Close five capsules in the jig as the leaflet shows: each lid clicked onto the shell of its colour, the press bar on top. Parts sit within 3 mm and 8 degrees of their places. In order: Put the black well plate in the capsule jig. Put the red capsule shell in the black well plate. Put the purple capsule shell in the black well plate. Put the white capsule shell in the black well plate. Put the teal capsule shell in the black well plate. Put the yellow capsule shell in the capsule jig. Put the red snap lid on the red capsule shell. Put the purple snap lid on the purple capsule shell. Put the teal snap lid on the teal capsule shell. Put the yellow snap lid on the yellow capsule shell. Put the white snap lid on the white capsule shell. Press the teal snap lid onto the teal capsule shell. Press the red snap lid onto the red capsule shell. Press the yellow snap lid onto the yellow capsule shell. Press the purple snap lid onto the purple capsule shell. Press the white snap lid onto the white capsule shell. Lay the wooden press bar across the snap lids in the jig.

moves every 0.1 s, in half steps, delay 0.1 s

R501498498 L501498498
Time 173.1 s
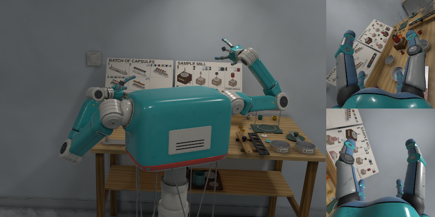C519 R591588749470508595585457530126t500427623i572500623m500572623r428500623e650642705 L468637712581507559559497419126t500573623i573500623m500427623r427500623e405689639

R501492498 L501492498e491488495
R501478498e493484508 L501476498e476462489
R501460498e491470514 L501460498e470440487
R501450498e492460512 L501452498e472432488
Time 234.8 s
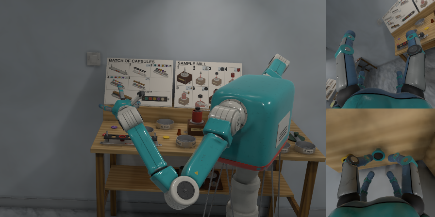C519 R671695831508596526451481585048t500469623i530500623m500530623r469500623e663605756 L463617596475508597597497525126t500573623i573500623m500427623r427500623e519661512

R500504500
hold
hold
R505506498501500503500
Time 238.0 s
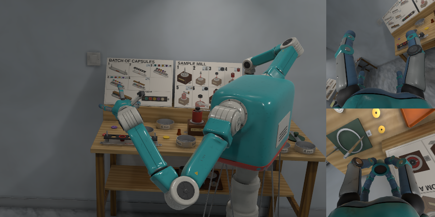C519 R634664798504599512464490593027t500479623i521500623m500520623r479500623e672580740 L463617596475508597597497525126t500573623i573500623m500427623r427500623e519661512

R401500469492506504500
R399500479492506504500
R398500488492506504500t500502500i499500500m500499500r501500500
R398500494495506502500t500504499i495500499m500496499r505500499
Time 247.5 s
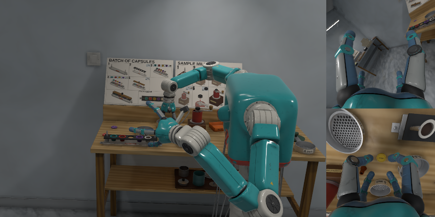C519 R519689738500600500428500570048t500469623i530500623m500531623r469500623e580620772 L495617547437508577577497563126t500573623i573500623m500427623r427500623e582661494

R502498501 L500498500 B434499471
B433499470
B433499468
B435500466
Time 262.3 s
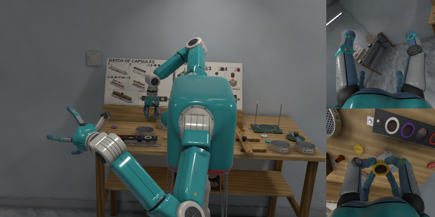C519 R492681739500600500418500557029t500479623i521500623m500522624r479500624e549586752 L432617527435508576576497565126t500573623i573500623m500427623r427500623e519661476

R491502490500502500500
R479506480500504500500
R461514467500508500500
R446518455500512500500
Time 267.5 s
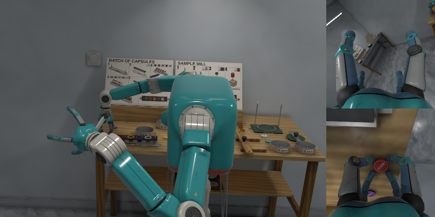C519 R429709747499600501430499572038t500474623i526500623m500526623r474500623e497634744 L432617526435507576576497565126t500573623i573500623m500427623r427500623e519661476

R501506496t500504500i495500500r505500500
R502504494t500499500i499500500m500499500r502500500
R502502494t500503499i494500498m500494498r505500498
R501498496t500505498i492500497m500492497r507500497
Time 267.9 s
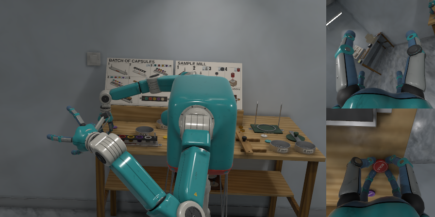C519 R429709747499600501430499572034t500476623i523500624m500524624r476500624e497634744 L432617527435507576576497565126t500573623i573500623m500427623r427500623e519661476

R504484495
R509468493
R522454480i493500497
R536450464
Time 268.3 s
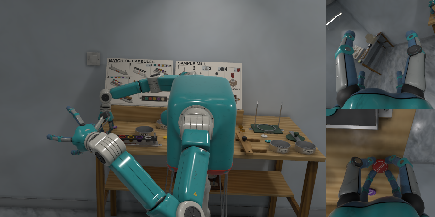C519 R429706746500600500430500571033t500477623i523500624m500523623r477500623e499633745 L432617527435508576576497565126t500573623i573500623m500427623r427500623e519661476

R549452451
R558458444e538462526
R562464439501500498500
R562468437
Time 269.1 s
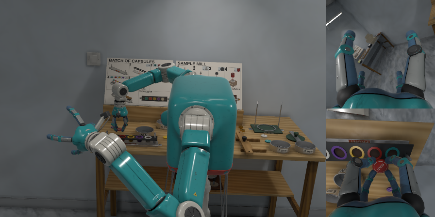C519 R452692722500600501430500572033t500477623i522500623m500523623r477500623e513620754 L432617527435508576576497565126t500573623i573500623m500427623r427500623e519661476

R510504491
R503500497
hold
hold
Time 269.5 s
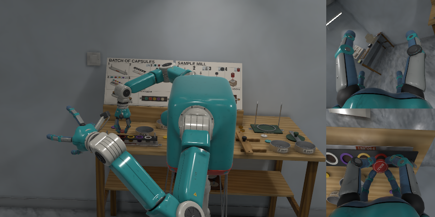C519 R454693719500600500430500572033t500477623i522500623m500523623r477500623e514620754 L432617527435508576576497565126t500573623i573500623m500427623r427500623e519661476

R500514500
R498528499
R498528499
R500520500t500503499i495500498m500495498r504500499
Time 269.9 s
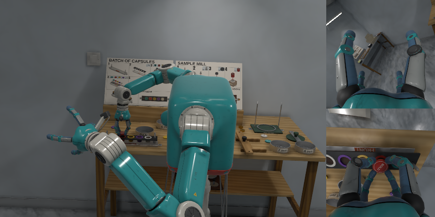C519 R454696719500600500430500572033t500477623i522500623m500523623r477500623e513622754 L432617527435508576576497565126t500573623i573500623m500427623r427500623e519661476

R502510501t500501500i498500500m500498500r501500500
Rt500499500i501500500m500501500r499500500
R500498500t500498500i502500500m500502500r498500500
Rt500497500i503500500m500504500r497500500
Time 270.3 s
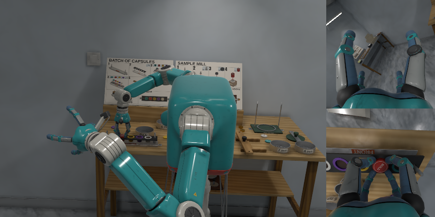C519 R454699719500600500430500571034t500476623i523500624m500523623r476500623e513624754 L432617527435508576576497565126t500573623i573500623m500427623r427500623e519661476

Rt500496500i504500500m500505500r496500500
Rt500496500i505500500m500507500r495500500
Rt500497500m500506500
Rm500505500
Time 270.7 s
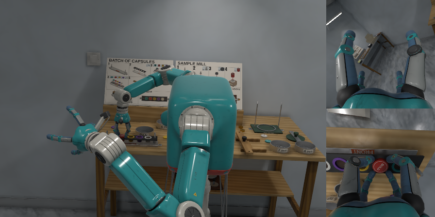C519 R454699719500600500430500571042t500472623i527500624m500528623r472500623e513624754 L432617527435508576576497565126t500573623i573500623m500427623r427500623e519661476

hold
R502496501
R501482503
R499468510m500499500
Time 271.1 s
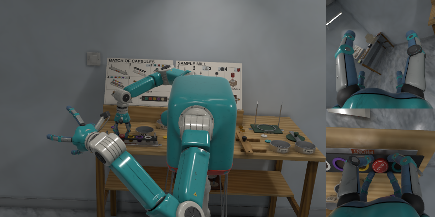C519 R454699719500600500430500571048t500471623i529500623m500532623r470500623e513624754 L432617527435508576576497565126t500573623i573500623m500427623r427500623e519661476

R491470533m500498500
R481480561
R473490584m500498500
R469502595
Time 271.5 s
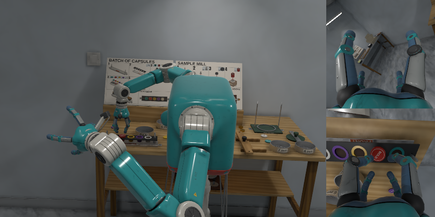C519 R452694727500600500430500572047t500471623i529500623m500531623r470500623e515621755 L432617527435508576576497565126t500573623i573500623m500427623r427500623e519661476

R469510599
R469514601
R467514601e478512490
R467514599501500503500
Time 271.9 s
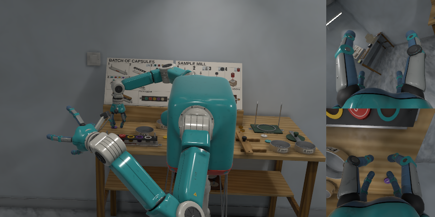C519 R445695749501600500430501572046t500471623i529500623m500530623r470500623e514622754 L432617527435508576576497565126t500573623i573500623m500427623r427500623e519661476

R469514595
R473514588
R479510565
R487506542
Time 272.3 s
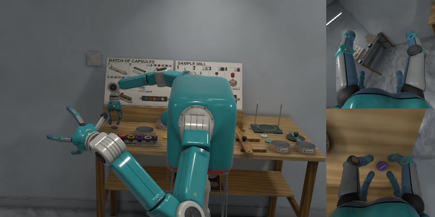C519 R438699770500600500430500571046t500471623i529500623m500530623r470500623e505627750 L432617527435508576576497565126t500573623i573500623m500427623r427500623e519661476

R495500521
hold
hold
R500498500500500500500
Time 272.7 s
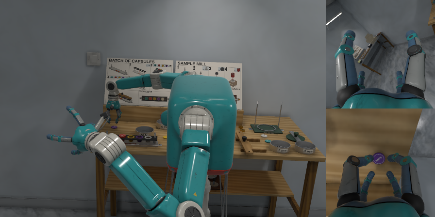C519 R437700775500600500430500571046t500471623i529500623m500530623r470500623e501629748 L432617527435508576576497565126t500573623i573500623m500427623r427500623e519661476

hold
hold
R506510500
R509524499
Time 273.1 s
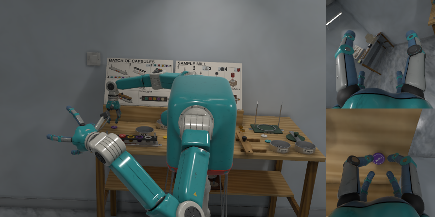C519 R437700775500600500430500571046t500471623i529500623m500530623r470500623e501629747 L432617527435508576576497565126t500573623i573500623m500427623r427500623e519661476

R509534499
R506538500
R504532499
R503520499t500505500i495500500m500496500r504500500
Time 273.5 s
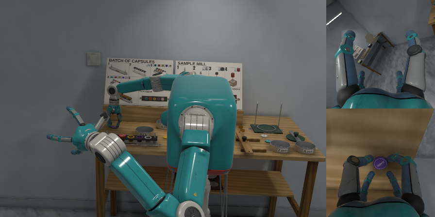C519 R438707776500600500430500571046t500471623i529500623m500530623r470500623e501633747 L432617527435508576576497565126t500573623i573500623m500427623r427500623e519661476

R502510501t500506500i494500500m500495500r505500500
hold
Rt500506499i494500499m500495500r504500500
R501508498t500506499i494500499m500495500r504500500
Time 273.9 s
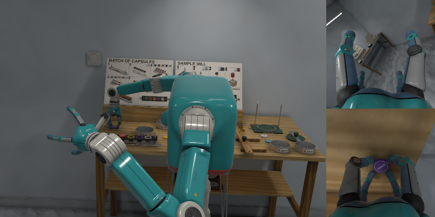C519 R438709776499600501430499572038t500475623i525500624m500526623r472500623e501634746 L432617526435507576576497565126t500573623i573500623m500427623r427500623e519661476

R501506498t500505500i494500500r504500500
R501504498t500499500i500500499m500501500r504500500
R501502498i501500500r504500501
R501498496t500504498i494500498m500495498r503500499
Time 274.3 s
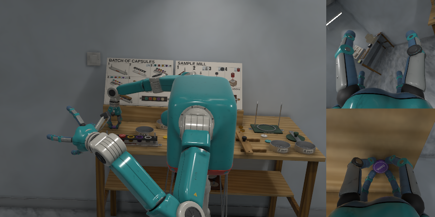C519 R438709776499600501430499571033t500478624i523500624m500525623r475500623e501634746 L432617527435507576576497565126t500573623i573500623m500427623r427500623e519661476

R505484493t500507498i490500497m500492498r505500498
R510470489r506500497
R524460468i492500497
R541460444m500492497e563452537
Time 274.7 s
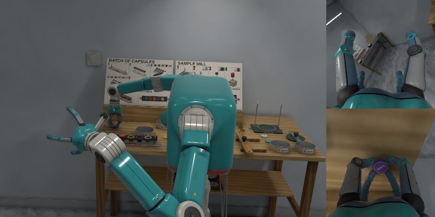C519 R439706774500600500430499571032t500478623i522500623m500524623r476500623e503632748 L431617527435508576576497565126t500573623i573500623m500427623r427500623e519661476

R552466429
R560474419
R561478418
R561480418
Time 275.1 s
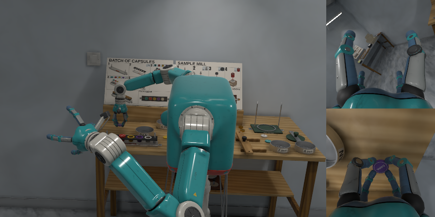C519 R449699759499600501430499571032t500478623i522500623m500524623r476500623e517622755 L432617527435508576576497565126t500573623i573500623m500427623r427500623e519661476

R561482418
R561484418
R561486418
R559486417
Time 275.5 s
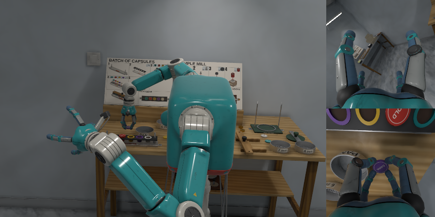C519 R462696741499600501430499571032t500478623i522500623m500524623r476500623e526614758 L432617527435508576576497565126t500573623i573500623m500427623r427500623e519661476

R555486422
R550486431
R539488448
R526492467
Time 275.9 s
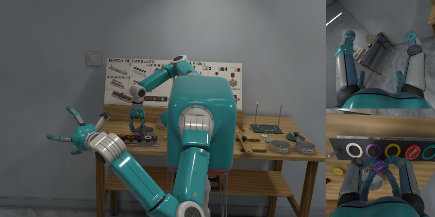C519 R474694724499600500430499571032t500478623i522500623m500524623r476500623e530611758 L432617527435508576576497565126t500573623i573500623m500427623r427500623e519661476

R512496483m499493498
Rm499493498
R500498500m499493498r505500499
Rm499492498
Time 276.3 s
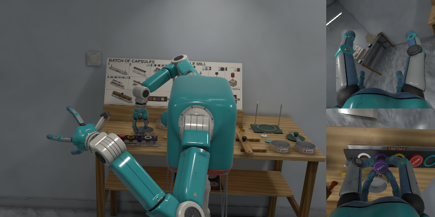C519 R478693719499600500430500571032t500478623i522500623m500524623r476500623e531611758 L432617527435508576576497565126t500573623i573500623m500427623r427500623e519661476

R500500500m498492497
R499512497m498492497r506500498
R498524495m498492497
R499526497m498492498
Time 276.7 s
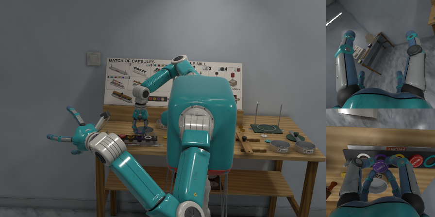C519 R477694719499600500430500571032t500478623i522500623m500524623r476500623e530612758 L432617527435508576576497565126t500573623i573500623m500427623r427500623e519661476

R501520498t500504498i495500498m499494498r504500498
Rt500501499i498500499m500498499r501500499
R502500501t500499500i501500500m500501500r499500500
Rt500498500i502500500m500502500r498500500
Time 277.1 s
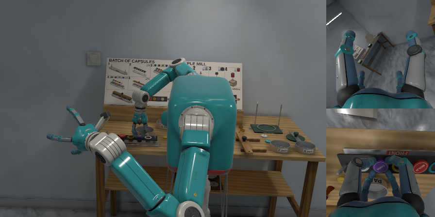C519 R477699718500600500430500571033t500478623i522500623m500524623r475500623e529615758 L432617527435508576576497565126t500573623i573500623m500427623r427500623e519661476

Rt500497500i503500500m500503500r497500500
R500498500t500496500i504500500m500504500r495500500
Rt500494500i506500500m500504500
Rr498500500
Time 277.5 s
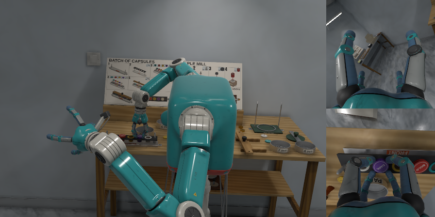C519 R477699718500600500430500571039t500475623i525500623m500527623r473500623e529615758 L432617527435508576576497565126t500573623i573500623m500427623r427500623e519661476

hold
hold
R502496501
R502480501
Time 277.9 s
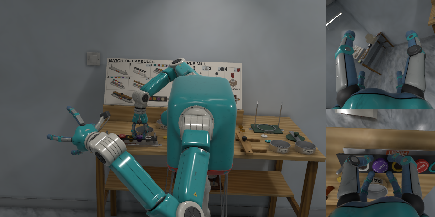C519 R477699718500600500430500571046t500470623i530500623m500530623r470500623e529615758 L432617527435508576576497565126t500573623i573500623m500427623r427500623e519661476

R504464501500498500500
R507462505500488500500
R507464509500476500500
R509468512500468500500
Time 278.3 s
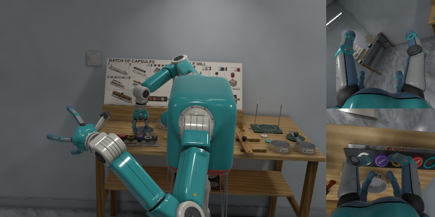C519 R478692719500600500425500567047t500470623i530500623m500530623r470500623e531611758 L432617527435508576576497565126t500573623i573500623m500427623r427500623e519661476

R511472510500464500500
R511474510500462500500
R511476510502462501500
R511476510500464500500
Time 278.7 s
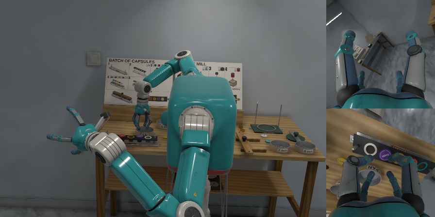C519 R480686721500600500410500544047t500470623i530500623m500530623r470500623e535605758 L432617527435508576576497565126t500573623i573500623m500427623r427500623e519661476

R511476512500464500500
R512476513500464500500
R513478511500464500500
R511478510500462500500
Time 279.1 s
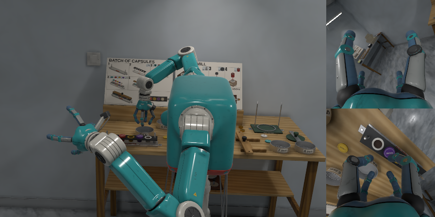C519 R483681724500600500401500517047t500470623i530500623m500530623r470500623e539599757 L432617527435508576576497565126t500573623i573500623m500427623r427500623e519661476

R511478510500462500500
R512478513500464500500
R512478513500464500500
R512478513500464500500
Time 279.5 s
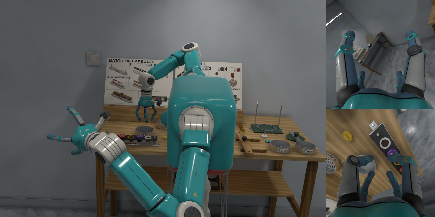C519 R485677727500600500401500488047t500470623i530500623m500530623r470500623e543593755 L432617527435508576576497565126t500573623i573500623m500427623r427500623e519661476

R512476513500464500500
R514476514500466500500
R512478513500470500500
R508486507500482500500
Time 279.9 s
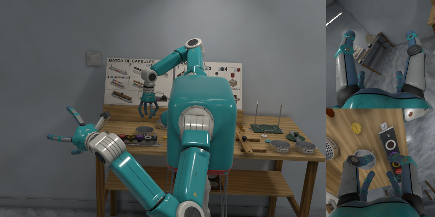C519 R488672729500600500407500463047t500470623i530500623m500530623r470500623e547587753 L432617527435508576576497565126t500573623i573500623m500427623r427500623e519661476

hold
hold
B500500499
B502500494
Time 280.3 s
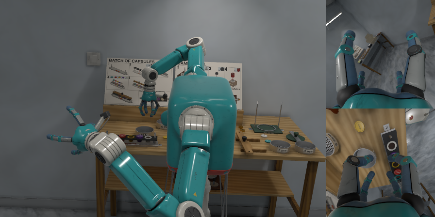C519 R489671730500600500409500458047t500470623i530500623m500530623r470500623e549586752 L432617527435508576576497565126t500573623i573500623m500427623r427500623e519661476

B505500483
B508500469
R502498501 L499498502 B511499457
B514499448
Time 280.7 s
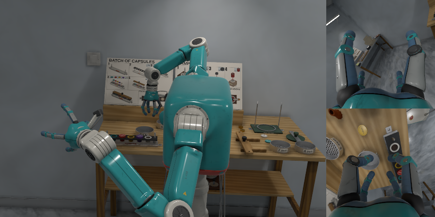C519 R493671733500600500407500464047t500470623i530500623m500530623r470500623e553586752 L424617534440507580580497560126t500573623i573500623m500427623r427500623e511661477

R502498501 L499498502 B516498441
B518497434
L499498502 B520495429
B522494430
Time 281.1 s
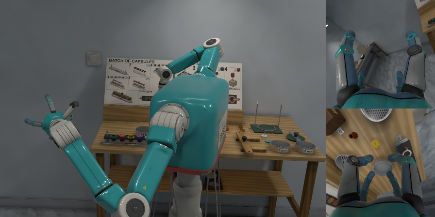C519 R511671741500600500402500483047t500470623i530500623m500530623r470500623e571585748 L404617559457507590590497544126t500573623i573500623m500427623r427500623e480661485

B522493434
B521491440
R502498501 B519490447
R502498501 B519488453
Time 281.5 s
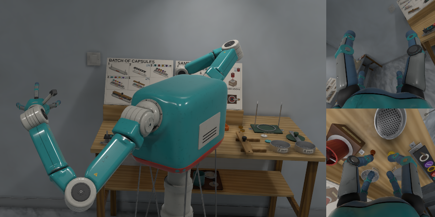C519 R536671745500600500400500510047t500470623i530500623m500530623r470500623e599585733 L384617599483507598598497517126t500573623i573500623m500427623r427500623e433661511

B518486461
L500498500 B516485468
B514485477
B511483490
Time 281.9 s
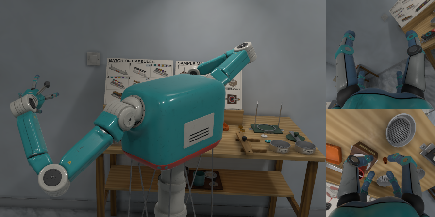C519 R550671745500600500403500524047t500470623i530500623m500530623r470500623e609585725 L378617622497508600600497503126t500573623i573500623m500427623r427500623e416661526

R497498501 L501498498 B507483500
B503482504
B501482496
B501482478
